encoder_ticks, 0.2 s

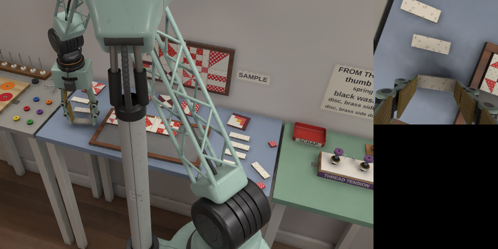R joints -59 38 106 0 36 44, 413 640 39, 0 0 -100, 26 -96 0, 75. Torso joints 56. Base. Camera -488 -31 972, 72 20 -67, 30 -95 3
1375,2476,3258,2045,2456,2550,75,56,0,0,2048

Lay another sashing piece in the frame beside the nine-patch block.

1385,2456,3273,2045,2461,2502,70,57,0,0,2048
